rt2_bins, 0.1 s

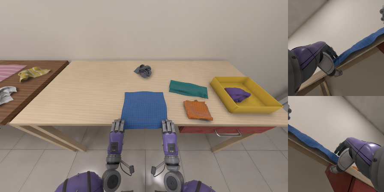R 397 -107 791, 91 0 -42, 42 0 91, 50, tips 15 14 124, 21 79 125, 4 79 125, -13 80 121. L 401 118 788, 90 0 -43, -43 0 -90, 49, tips 15 -14 125, 21 -78 126, 4 -79 126, -13 -79 122. Base. Head 0 48. Camera 172 0 1291, 67 0 -74, 0 -100 0

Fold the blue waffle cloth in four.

0 128 128 128 128 128 128 140 128 131 128 128 128 128 128 129 128 128 128 128 127 128 129 128 128 128 133 128 128 128 128 128 128 128 128 128 128 128 128 128 128 128 128 128
